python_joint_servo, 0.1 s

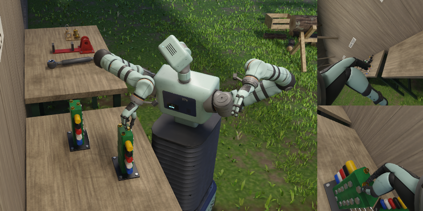R joints 141 56 -95 112 123 -109 142, 520 -84 231, 1 -1 -100, 91 -41 1, 3, tips 14 27 104, 13 49 106, 6 38 53. L joints 81 136 -24 118 136 -73 49, 421 363 400, 33 0 -94, -94 0 -33, 81, tips 13 11 103, 20 -88 105, 5 -90 105. Torso joints 122. Base. Camera 1702 627 1157, -78 -37 -51, -45 89 4
right.servo_j([2.460, 0.971, -1.654, 1.954, 2.145, -1.899, 2.471])
right.gripper.move(0.003)
right.move_thumb(0.014, 0.027, 0.104)
right.move_index(0.013, 0.049, 0.106)
right.move_middle(0.006, 0.038, 0.053)
left.servo_j([1.411, 2.379, -0.424, 2.061, 2.367, -1.276, 0.864])
left.gripper.move(0.081)
left.move_thumb(0.013, 0.011, 0.103)
left.move_index(0.020, -0.088, 0.105)
left.move_middle(0.005, -0.090, 0.105)
torso.move(0.122)
base.move(0.000, 0.000, 0.000)

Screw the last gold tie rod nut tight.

right.servo_j([2.458, 0.971, -1.653, 1.955, 2.145, -1.897, 2.470])
right.gripper.move(0.006)
right.move_thumb(0.014, 0.025, 0.104)
right.move_index(0.013, 0.051, 0.106)
right.move_middle(0.006, 0.037, 0.053)
left.servo_j([1.411, 2.379, -0.423, 2.061, 2.367, -1.277, 0.864])
left.move_index(0.020, -0.089, 0.104)
